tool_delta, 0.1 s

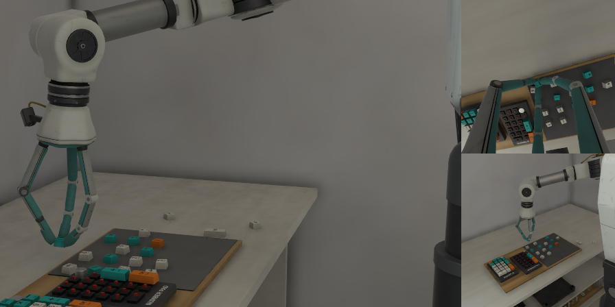R -253 340 1059, -9 100 1, 88 8 46, 14, tips 0 -14 199, 11 6 199, -13 7 200. Base. Camera 399, 0 20 98, 100 -1 0

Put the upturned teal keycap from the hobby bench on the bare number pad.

R458507491504503443486t500505498i494496498m507495497 B500500500
